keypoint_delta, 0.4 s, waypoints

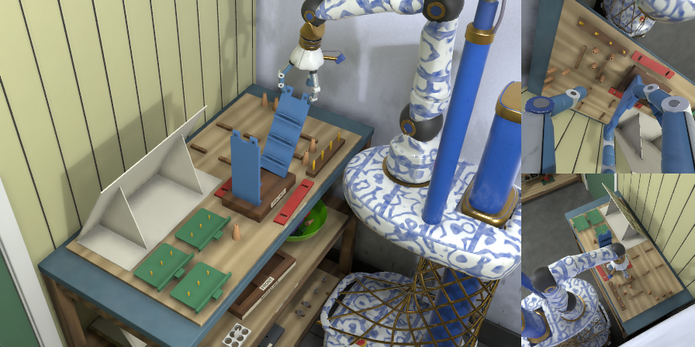R 120 1001 1481, -9 99 6, -53 0 -85, 77, tips 0 -43 147, 42 24 147, -41 24 147. Base. Camera 1290, 0 67 75, 100 0 0

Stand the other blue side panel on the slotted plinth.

R496498488493499489507501516t500500500i453495484m546494484 B500500500
